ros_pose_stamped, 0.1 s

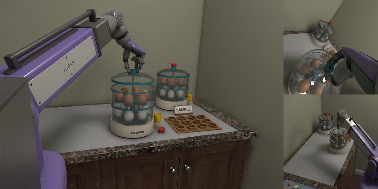R 516 -408 287, -1 1 -100, 34 -94 -1, 25, tips 15 26 121, 24 67 123, 6 67 123, -8 29 65, -17 31 57. Base. Camera -388 -167 440, 92 -29 -27, -29 -96 3
pose: {position: {x: 0.5161, y: -0.4082, z: 0.2868}, orientation: {x: -0.985, y: -0.172, z: 0.004, w: 0.005}}
gripper: {position: 0.0254}
thumb: {thumb_x: 0.0150, thumb_y: 0.0264, thumb_z: 0.1213}
index: {index_x: 0.0241, index_y: 0.0669, index_z: 0.1227}
middle: {middle_x: 0.0061, middle_y: 0.0666, middle_z: 0.1225}
ring: {ring_x: -0.0076, ring_y: 0.0287, ring_z: 0.0647}
little: {little_x: -0.0169, little_y: 0.0308, little_z: 0.0568}
base: {forward: 0.0000, left: 0.0000, turn_left: 0.000}

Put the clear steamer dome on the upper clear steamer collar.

pose: {position: {x: 0.5163, y: -0.4074, z: 0.2832}, orientation: {x: -0.985, y: -0.172, z: 0.004, w: 0.005}}
gripper: {position: 0.0104}
thumb: {thumb_x: 0.0169, thumb_y: 0.0423, thumb_z: 0.1168}
index: {index_x: 0.0228, index_y: 0.0588, index_z: 0.1209}
middle: {middle_x: 0.0056, middle_y: 0.0593, middle_z: 0.1203}
ring: {ring_x: -0.0078, ring_y: 0.0290, ring_z: 0.0636}
little: {little_x: -0.0163, little_y: 0.0307, little_z: 0.0580}
